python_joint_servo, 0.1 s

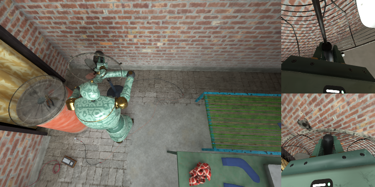R joints 97 20 -88 114 30 -101 -43, 569 7 1288, 98 18 7, 19 -94 -28, 32. L joints 56 21 -66 106 -49 -66 56, 569 32 1247, 80 -18 58, -36 63 69, 32. Torso joints 373. Base. Camera -341 -459 2359, 40 3 -91, -1 -100 -4
right.servo_j([1.696, 0.344, -1.538, 1.990, 0.520, -1.767, -0.756])
right.gripper.move(0.032)
left.servo_j([0.970, 0.370, -1.154, 1.844, -0.857, -1.161, 0.970])
left.gripper.move(0.032)
torso.move(0.373)
base.move(0.000, 0.000, 0.000)

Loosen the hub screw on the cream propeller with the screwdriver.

right.servo_j([1.648, 0.335, -1.491, 1.992, 0.502, -1.777, -0.672])
right.gripper.move(0.023)
left.servo_j([0.977, 0.370, -1.158, 1.845, -0.838, -1.153, 0.946])
left.gripper.move(0.025)
